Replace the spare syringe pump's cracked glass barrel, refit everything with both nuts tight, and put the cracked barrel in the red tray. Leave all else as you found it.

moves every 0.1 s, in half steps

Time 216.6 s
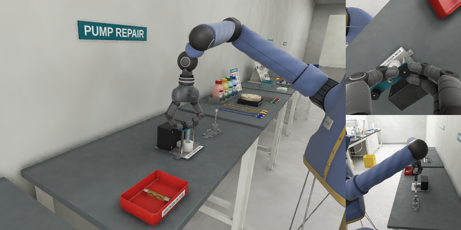C519 R516587472500600499402500478019t500478658i515520660m485519660e574487563

R503492499500492500500i500506499m500506499
R503492499500458500500t500497501i500505500m500506500
R501496498500424500500i500502501m500502501e508482493
R500498500500406500500
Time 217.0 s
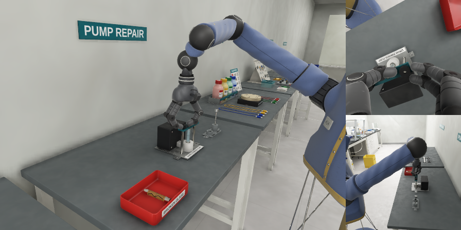C519 R516587472501600499417500444029t500474658i515525660m485525660e576485562

R500496500499400502500i500499500
R500496500499400502500i500499500m500499500e512480492
R500498500499402502500
R499498497500402500500e511476485
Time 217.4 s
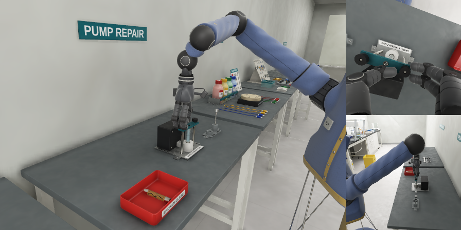C519 R516587472500600499475499403028t500474658i515524660m485524660e579480560

R498498499502400501500
R499496497501398503500
R499496497499400502500e513476486
R499496497500402500500
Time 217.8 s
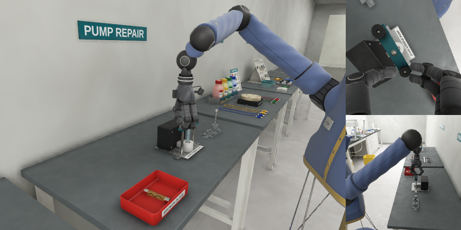C519 R515587472501600499546499411028t500474658i515524660m485524660e581474557

R500496496500400500500
R500498496499398502500e513476482
R499498497499396502500
R502496496499396502500
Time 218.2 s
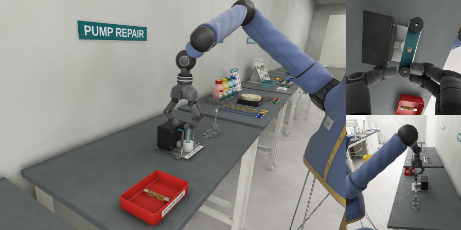C519 R515587472501600499591499458028t500474658i515524660m485524660e585468553

R503498495499398502500e515474476
R502498496499396502500
R503496495502396501500
R503496495502396501500e518472471
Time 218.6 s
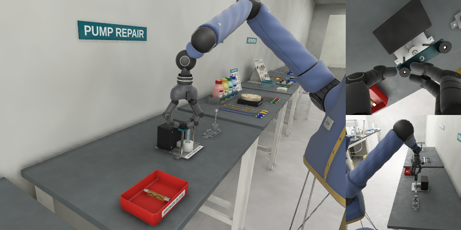C519 R515587471501600500591500541028t500474658i515524660m485524660e589462547

R503498495499396502500
R503496497499396502500e521472474
R504498500500394500500
R506496496500392500500
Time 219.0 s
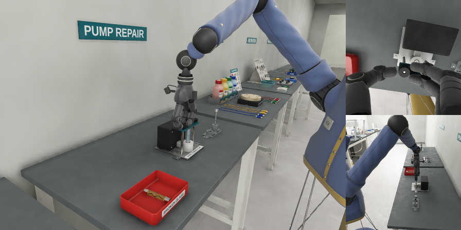C519 R515587471501600500536500593028t500474658i515524660m485524660e593455541

R504498495500392500500e522472466
R503496497499392502500
R504496500499392502500
R504498500499392502500e524476463
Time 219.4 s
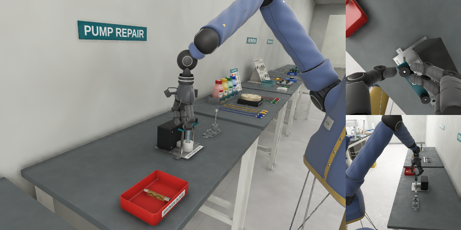C519 R516587471500600499459501591028t500474658i515524660m485524660e599449533

R504500500500392500500
R504500500500408500500t500505500i500495500m500495500
R503500499500448500500e499498493
R502500501i500495500m500495500
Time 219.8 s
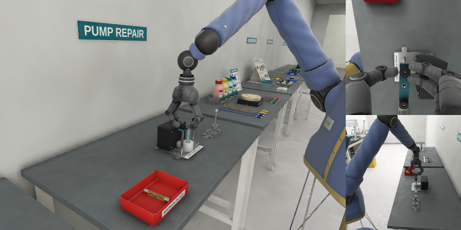C519 R516587471501600499418501558020t500478658i515520660m485520660e602445527

Rt500503500i500495500m500495500
Rt500498500i500499500m500495500
R502498496i500501500m500495500
Rt500501499i500498499m500498499
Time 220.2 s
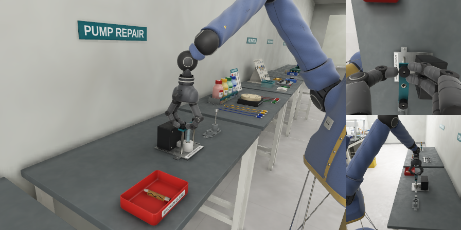C519 R516587471501600499419501558019t500477658i515519660m485517661e602445527

Rt500510495i500491496m500492495
Rt500518491i500485493m500486492
R502498496500516500500t500517491i500486493e480520528
R500498496500554500500t500514493i500488494m500488494e448556580
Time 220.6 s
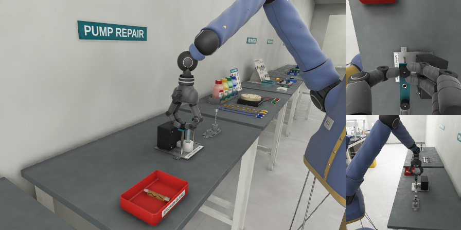C519 R516588471501600500421501562013t500481657i515517659m485516659e601446529

R500498496500588500500t500515491i500486493m500486493e421592614
R499496497500604500500t500517490i500485492m500484492e424594597
R499496497501606498500t500519488i500483491m500483491
R500496496501606498500i500484492
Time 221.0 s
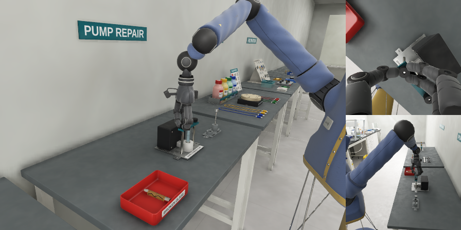C519 R516588471500600499487501599012t500481658i515516659m485515659e588462548

R498496495501606498500
R499496497501606498500
R498498499501606498500e478532514
R498496499500604500500
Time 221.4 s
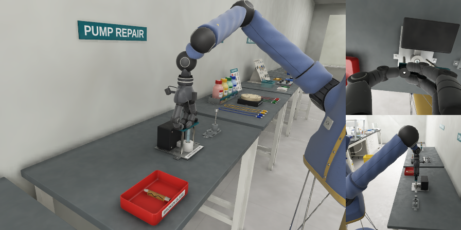C519 R515588471501600499559500581012t500481657i515516659m485515659e584469553

R498496499502602501500
R498496499501598498500e486520507
R500496500501592498500
R500496500500594500500e488522512
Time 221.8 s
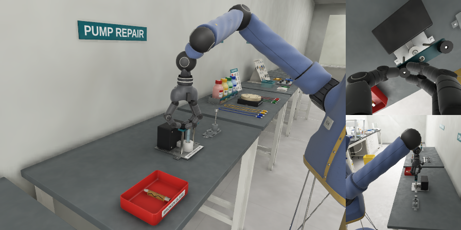C519 R515588471501600499597500524012t500481657i515516659m485515660e581473556

R499496502500600500500
R501496503500602500500
R502498501501604498500e483530512
R502496501501602498500
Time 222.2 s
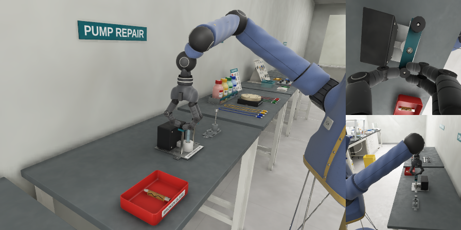C519 R515588472501600499588499453012t500481657i515515659m485516660e578479559

R502496501501602498500
R502496501500600500500e486528511
R504496502500600500500
R504496500501596498500e502492496
